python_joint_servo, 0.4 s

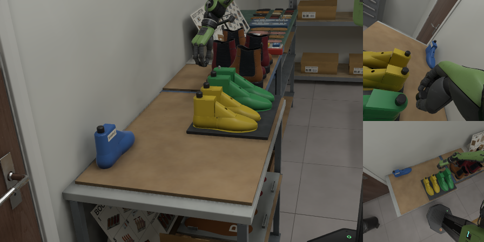R joints -51 104 75 32 83, 429 -532 210, 1 2 -100, 89 45 2, 17, tips 14 31 125, 24 63 126, 6 63 125, -10 43 57. Torso joints 872. Base. Camera 1170 1069 746, -33 -85 -41, -92 39 -7
arm.servo_j([-0.890, 1.820, 1.317, 0.555, 1.455])
arm.gripper.move(0.017)
arm.move_thumb(0.014, 0.031, 0.125)
arm.move_index(0.024, 0.063, 0.126)
arm.move_middle(0.006, 0.063, 0.125)
arm.move_ring(-0.010, 0.043, 0.057)
torso.move(0.872)
base.move(0.000, 0.000, 0.000)

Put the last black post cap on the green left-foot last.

arm.servo_j([-0.894, 1.829, 1.321, 0.547, 1.461])
arm.gripper.move(0.003)
arm.move_thumb(0.015, 0.037, 0.123)
arm.move_index(0.023, 0.059, 0.125)
arm.move_middle(0.006, 0.062, 0.124)
arm.move_ring(-0.010, 0.042, 0.057)
base.move(-0.015, 0.001, -0.134)
